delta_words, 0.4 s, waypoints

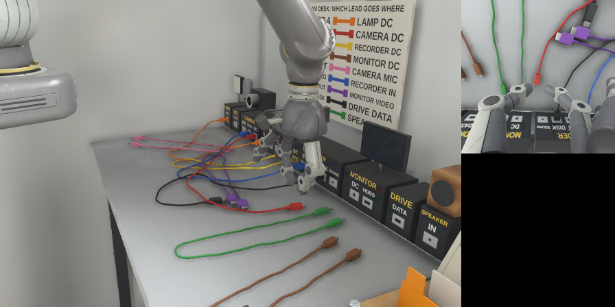R 139 338 777, -1 100 1, -41 -2 91, 20, tips 0 -23 176, 30 124 157, 0 21 178, -30 125 157. Base. Camera 1267, 0 34 94, 100 0 0

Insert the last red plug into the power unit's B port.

R left 7 down 48 near 2 ccw 4 close 1t500501500m500500501r500500500 B500500500
